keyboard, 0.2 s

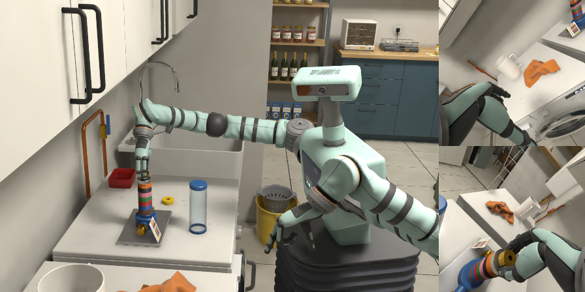R -225 633 1389, 0 100 1, -11 1 -99, 26, tips 11 18 105, 20 56 105, 6 56 105. L 164 565 875, 0 100 0, 99 0 16, 61, tips 13 10 103, 13 -89 104, 5 -37 63. Base. Camera 832, 1 36 93, 100 -2 0

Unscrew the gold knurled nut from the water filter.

R> a1 r1 w1 e23 z6 thumb 0 -3 0 index 0 3 0 middle 0 4 0 L> x1
